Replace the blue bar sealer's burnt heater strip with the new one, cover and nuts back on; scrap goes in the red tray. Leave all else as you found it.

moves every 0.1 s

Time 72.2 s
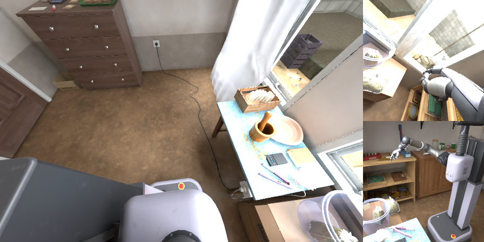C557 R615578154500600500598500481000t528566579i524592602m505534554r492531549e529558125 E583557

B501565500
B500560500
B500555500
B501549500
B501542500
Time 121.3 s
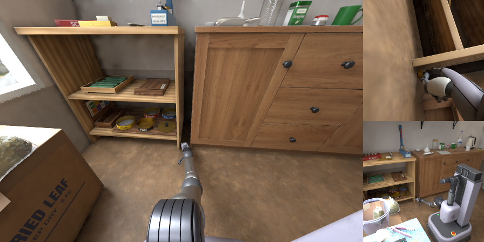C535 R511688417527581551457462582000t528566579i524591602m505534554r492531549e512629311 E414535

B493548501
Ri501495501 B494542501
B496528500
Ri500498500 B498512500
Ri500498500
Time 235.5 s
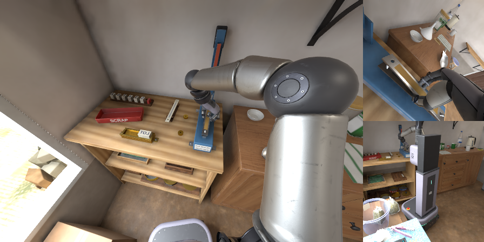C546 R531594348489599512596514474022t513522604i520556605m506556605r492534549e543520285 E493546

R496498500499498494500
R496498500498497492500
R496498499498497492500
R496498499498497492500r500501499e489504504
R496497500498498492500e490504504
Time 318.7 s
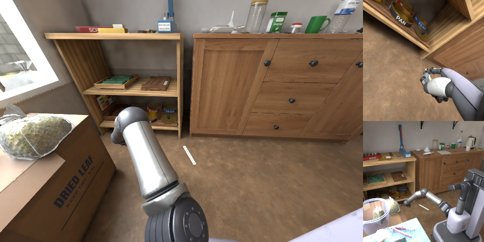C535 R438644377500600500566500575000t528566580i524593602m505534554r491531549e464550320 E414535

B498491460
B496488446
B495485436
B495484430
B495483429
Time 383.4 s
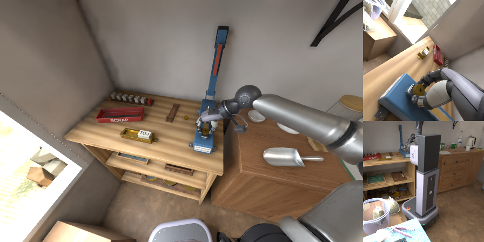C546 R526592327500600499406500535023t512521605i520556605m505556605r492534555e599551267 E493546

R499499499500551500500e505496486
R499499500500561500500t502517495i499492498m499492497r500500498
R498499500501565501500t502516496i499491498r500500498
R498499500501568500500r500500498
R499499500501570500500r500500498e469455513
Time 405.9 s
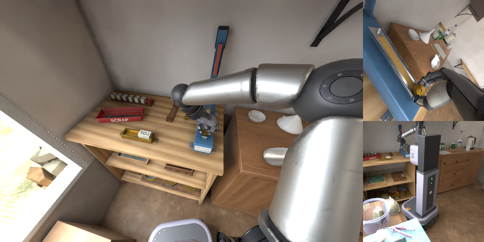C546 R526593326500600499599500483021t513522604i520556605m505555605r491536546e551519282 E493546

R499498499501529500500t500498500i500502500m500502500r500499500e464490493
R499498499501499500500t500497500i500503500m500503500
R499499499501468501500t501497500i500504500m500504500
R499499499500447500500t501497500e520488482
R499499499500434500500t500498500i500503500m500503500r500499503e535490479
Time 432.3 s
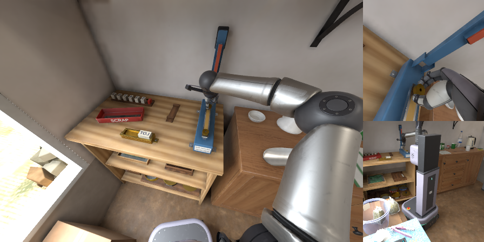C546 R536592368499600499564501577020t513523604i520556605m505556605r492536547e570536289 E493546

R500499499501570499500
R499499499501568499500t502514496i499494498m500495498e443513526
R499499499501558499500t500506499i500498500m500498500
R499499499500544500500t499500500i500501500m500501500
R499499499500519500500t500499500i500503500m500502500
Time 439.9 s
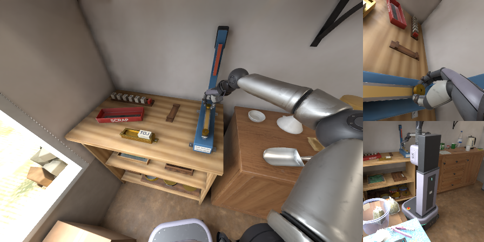C546 R535592368501600499448502585021t512523604i520556605m506557605r492535548e582540283 E493546

R499499500501567501500e440434488
R501498500501568500500
R502498500501570500500t505515496m499492497r500501499
R502498500501572499500
R501498500501573499500i499494498e427496516
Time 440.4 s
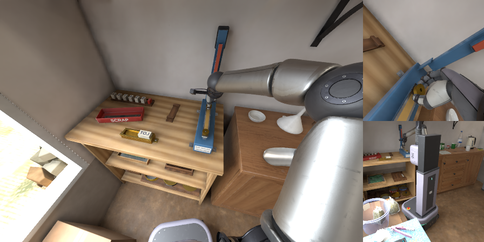C546 R536592368499600499539501592021t513523604i520556605m505557605r492536547e555519281 E493546

R500498500501573499500
R499499500501572499500
R499499499501569499500t500511497i499496499m500496499
R498499499500557500500t500504499i500499500m500499500
R498499498500543500500t501500500i500502500m500502500
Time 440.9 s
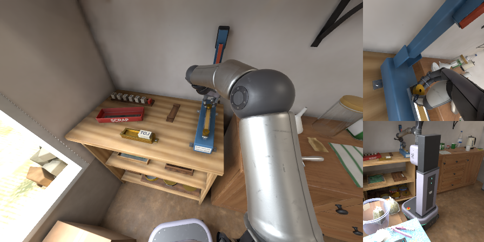C546 R536592368500600500598500520021t513521605i520555605m505556605r492536547e533528291 E493546

R499500498500526500500t501499500i500503500m500503500
R498500498500511500500t501498500i500505500m500504500e499511507
R498501499500494500500t501497499i500505500m500504500
R499500499500478500500t501497500i500503501m500502500
R500499499500460500500t500497500m500502500r500499503
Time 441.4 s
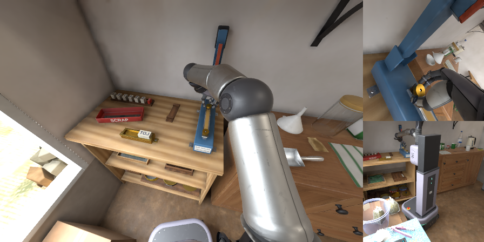C546 R536592368500600500600500507030t514518604i520561605m505560605r492536547e531531294 E493546

R499499499500444500500t499498500r500499504
R499499498500434500500r500499504e542466471
R498499498499430500500i500501500r500499505
R498499498500429501500t499500500m501501500r500499504
R497499498500429501500r500499504e572501483
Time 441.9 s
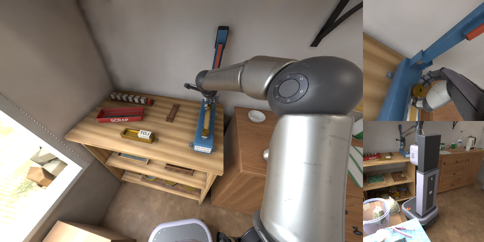C546 R536593368500600499559500580033t513516604i520562606m505562605r492534553e547519283 E493546

R498499498500429501500
R498499499501431500500
R499499500501432500500e576554503
R500499501501434500500
R502499501501434500500
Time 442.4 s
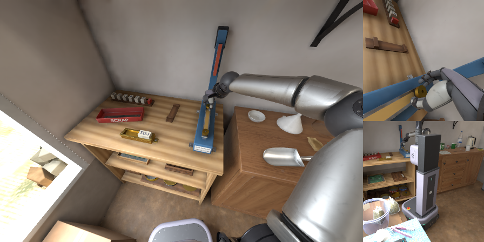C546 R534593367500600499467501594033t513516604i520562606m506562605r492534555e577533282 E493546

R503498500501433501500
R502498499501431501500
R501499499501430501500t500502500i499497499m500499500
R499499499501437502500t500505500i499494499m500496500
R497499499501449502500i500494500
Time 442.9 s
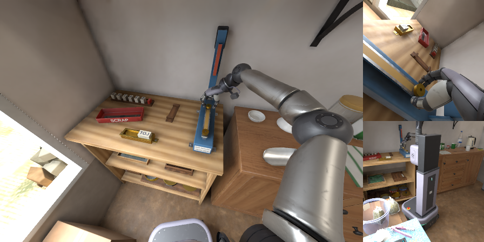C546 R536593368501600499405501530030t513518604i520560605m506561605r492534555e576550292 E493546

R497499499501467502500t500504500m500496500
Rt499499500i500497500m500496500
R499499499500500500500t500503499i500499499m500499500
R500499499500514499500t500510498i499496499m500497499r500500498
R500499499500533499500t501517496i499494498m499495498e531491479
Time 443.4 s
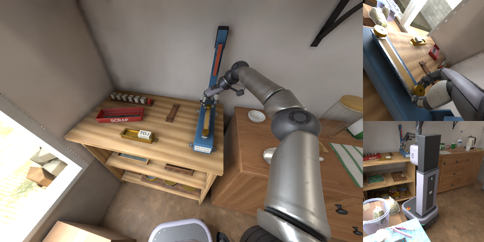C546 R535593368500600499400500507024t513520604i520556605m506557605r492534555e571553297 E493546

R500499499500550499500t501517496i499493498r500500497
R499498499501562500500t502516496i499491498m499493498
R498498499501567500500i499490498m500493498r500500498
R498499499501567501500r500500498
R496500499501566502500r500500498e476441478
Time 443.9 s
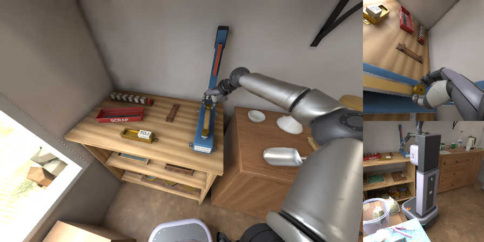C546 R535593368502600499436502577020t512522604i521555605m505556605r492534551e581542284 E493546

R497500499501566501500e444429483
R499499499501568501500t503517495i498492498r500500498
R501498499501571500500
R501498499501573500500t506516495r500501498
R501498499501573499500
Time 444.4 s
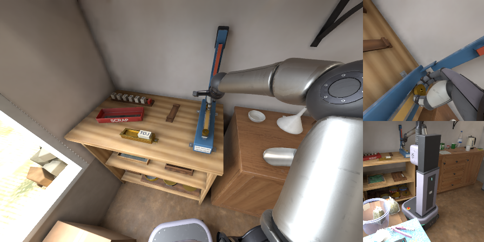C546 R535593368499600499525501597020t511523604i520555606m505557605r492534549e553518280 E493546

R500498500501573499500e425508515
R499498500501573499500
R499498499501572499500i498490497r500501499
R498499499501566499500t501509498i499495499m500497499
R498499498500553500500t500502500i500501500m500501500r500499500
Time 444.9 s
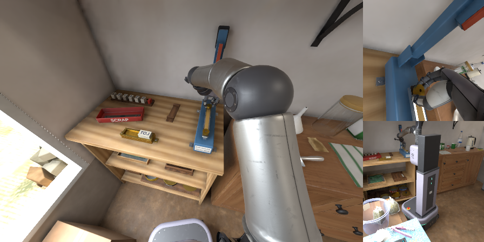C546 R536592368500600500595500530021t514521604i520555606m505555605r492536547e528525289 E493546

R498499498500533500500t500499500i500502500m500502500r500499501
R498499498500508500500t501498500i500504500m500503500
R498499499500482500500t501497500i500504500m500504500e507486491
R499499499500458500500t501496500i500507500m500505500r500500501
R499499499500441500500t499497500i500505500r500499504
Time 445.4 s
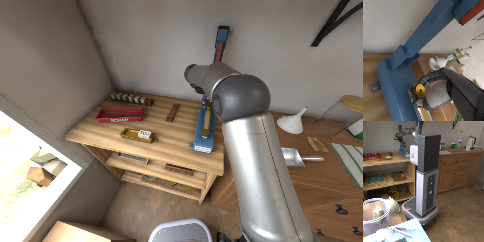C546 R536592368500600500598500522029t514518605i520560606m505560605r492535548e527527290 E493546

R499499498500432500500t499499500i500502500r500499505e540463470
R498499498500429500500t499500500r500499505
R497499498500428501500r500500504
R497499499500428501500
R497499499500428501500e593520494
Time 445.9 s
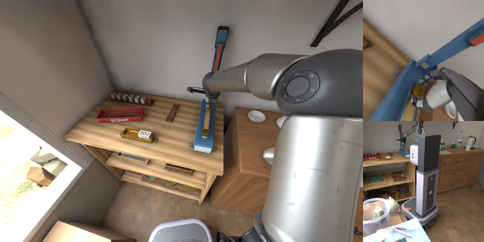C546 R536593368499600499536501593033t513516605i520562606m505562605r492534555e548517280 E493546

R498499499501429500500
R500499500501430500500
R502498501502432501500
R503498501501432501500
R503498500501432501500
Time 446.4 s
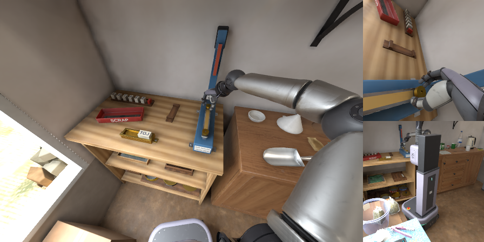C546 R535593368500600499443501582033t513516605i520562606m505562605r492534555e579537283 E493546

R502499499501430501500
R501499499501432501500t500505500i500493500m500496501
R499499499501443502500
R498499498501458502500t500505500m500495500
R498499498500475501500t499504500m500495500
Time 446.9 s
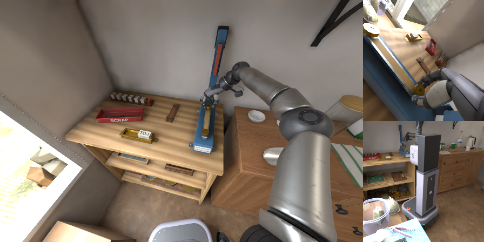C546 R536592368500600499401500511025t513520605i520557606m505558606r492534555e572551296 E493546

Rt500505499i499496499m500498499
Rt500509497i499494498m500497498r500500498
Rt500512497i499493498m500496498
Rt500512497r500500497
Rt500513497i499493498m500495499
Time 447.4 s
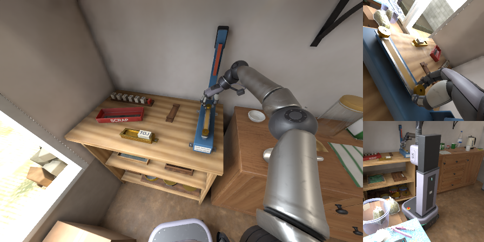C546 R535593368500600499400500501021t514521604i520555605m505556605r492534553e568552298 E493546

R499499499501507500500r500500498
R499499500501517500500r500500498
R499499500500534499500t500515496i499492498m500495498r500500498e532490476
R500499500500550499500m500494498r500500498
R499499500500561500500t501516496r500500498
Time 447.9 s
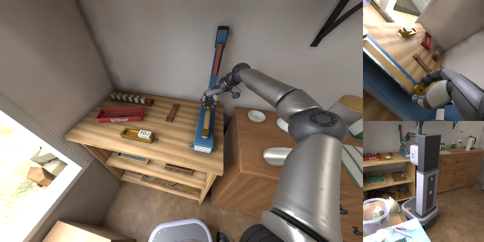C546 R536593368501600499408502539021t513522604i521555605m505556605r492534550e577549292 E493546

R499499499501566501500t501517495i498491497r500500498
R498499499501568501500m500493497r500501498
R498499499501568501500
R499499499501569501500i499492498
R500499499501570501500e424438489
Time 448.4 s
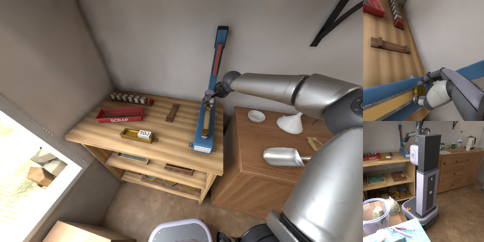C546 R535593368500600499478501597020t510522604i520554605m506557605r492535548e574530281 E493546

R501498499501572500500t504516495r499501499
R502498500501573500500
R502498500501573499500e415491509
R501498499501573499500
R500498499501573499500
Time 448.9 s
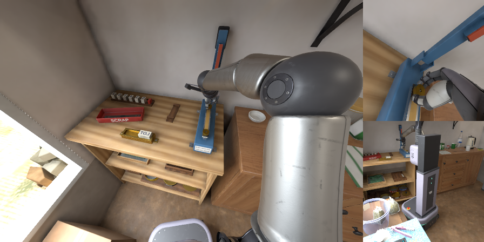C546 R536593368499600499571501571021t513522604i521555605m506556605r491536547e541518282 E493546

R499498499501572499500e453534529
R498499498501565499500t501509498i499496499m499497499
R498499498500552500500t500501500i500501500m500501500
Rt500499500i500502500m500502500
R498499497500505500500t500498500i500504500m501503500
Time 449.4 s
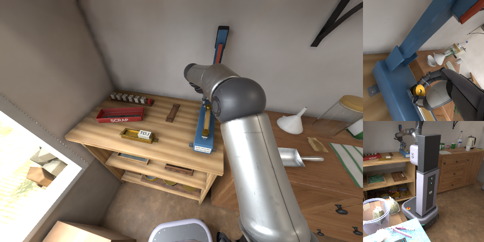C546 R536592368500600501600500504024t513520604i521556606m506557605r491536547e526531293 E493546

R498499498500479500500t501497500i500504500m500504500
R499499498500456500500t500496500i500507500m500505500r500499502e517468477
R499499499500440500500t500497500i500505500m500503500r500499504
R499499499500432500500i499503500r501498506
R498499498500429500500r501499505e554474474
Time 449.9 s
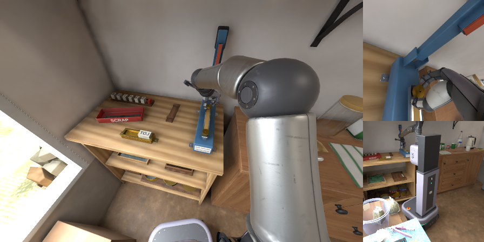C546 R536593368500600500576500565033t513516604i520562606m506562605r491534551e533521285 E493546

R497499498500428500500m499500500r500499505
R497499498500428500500r500500503
R497500499500428501500
R498499500501429501500
R500499500501430501500t500501500
